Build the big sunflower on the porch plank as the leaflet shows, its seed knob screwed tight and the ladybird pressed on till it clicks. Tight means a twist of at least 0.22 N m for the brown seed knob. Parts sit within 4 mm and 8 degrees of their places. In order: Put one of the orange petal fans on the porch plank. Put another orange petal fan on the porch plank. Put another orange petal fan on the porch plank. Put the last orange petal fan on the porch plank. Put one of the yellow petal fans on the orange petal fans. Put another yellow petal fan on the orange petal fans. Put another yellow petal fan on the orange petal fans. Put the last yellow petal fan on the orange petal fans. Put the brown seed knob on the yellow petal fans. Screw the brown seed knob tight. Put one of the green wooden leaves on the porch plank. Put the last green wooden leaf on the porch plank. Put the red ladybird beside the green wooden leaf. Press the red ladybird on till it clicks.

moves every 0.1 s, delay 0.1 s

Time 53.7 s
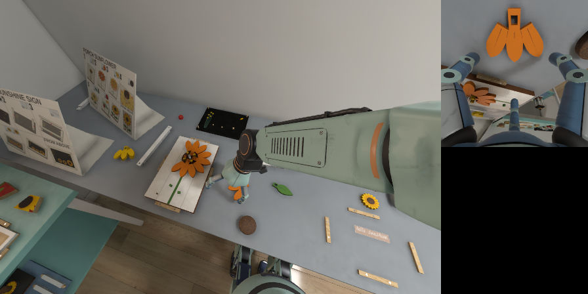C556 R505634295475597495468487406126t500429647i561535646m439535646e547511242

R501512500
R501509500
R500505500
hold
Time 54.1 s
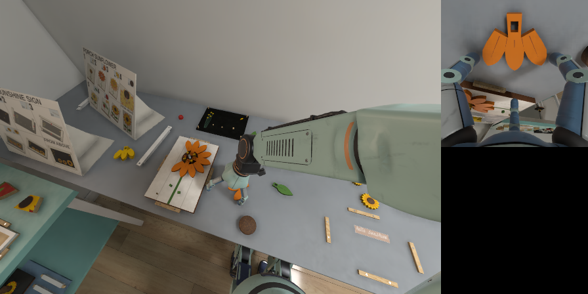C556 R505639295475597495468487406126t500429647i561535646m439535646e546513246

R500502499
hold
Rt500508500i494496500m506497500
R500501500501500501500t500514500i489493500m511494500
Rm511494500
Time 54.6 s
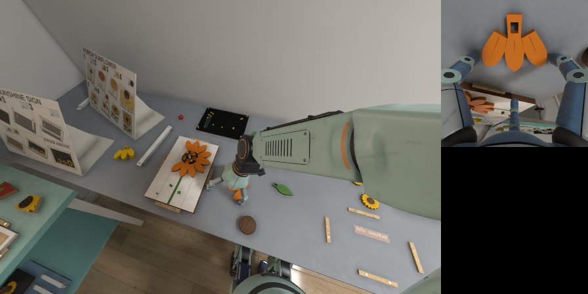C556 R505639295476597494468487406124t500430647i561535646m440535646e545513246

Rt500504501i498498501m505497501
Rt500498501i495495502m502499501
Rt500500501i493493502m503498501
Rt500503500i490492501m505497500
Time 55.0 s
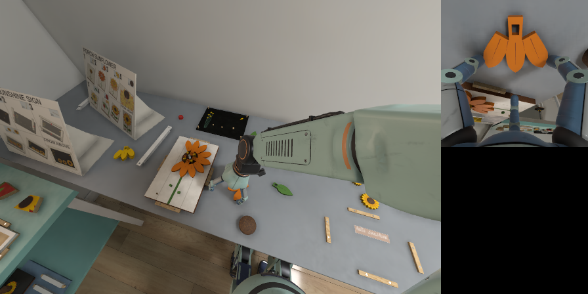C556 R505639295475597495468487406110t500436647i556534646m449529647e546513246

R499501500t500507500m505497500
Rt500508500i492492501m504497500
hold
Rt500506501i493491501
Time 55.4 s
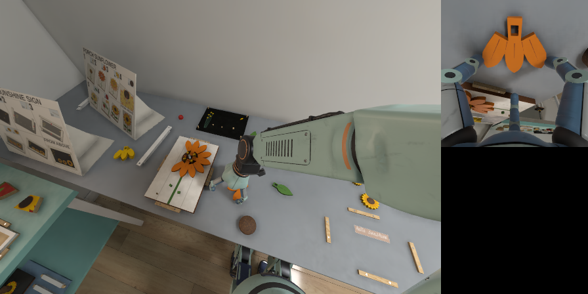C556 R505639295475597495468487406104t500436647i554533646m455526647e545513246

R500500500
R500495500
R500488500
R498476500501501500500t500507500i495491500
R495465502503501500500
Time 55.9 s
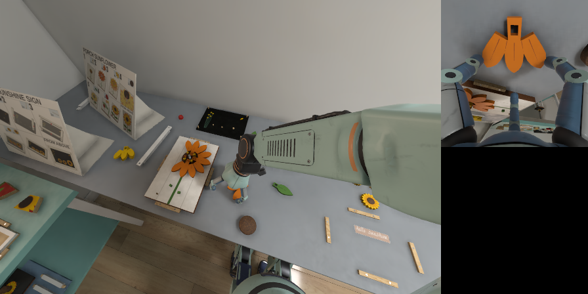C556 R505637295475597495468487406103t500435647i553533647m455525647e546512244

R486461507508504501500
R475464513514507501500
R466476519519510501500
R460486523520512503500
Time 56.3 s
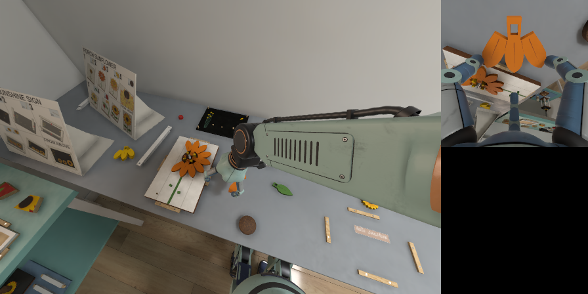C556 R499622299475596509462499407104t500435647i554532646m455525647e549508233

R454492526516511506500
R450495528511511508500
R449498530505510508500
R449499532500509508500
